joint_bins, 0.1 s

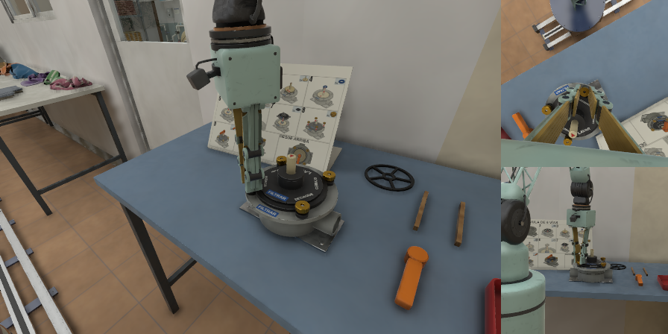R joints 22 33 127 0 20 -167, 581 -227 123, 0 0 -100, 57 82 0, 22. Torso joints 157. Base. Camera 276 -490 406, 64 55 -54, 62 -78 -6

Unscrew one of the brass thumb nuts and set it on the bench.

128 128 128 128 128 128 51 128 128 128 128
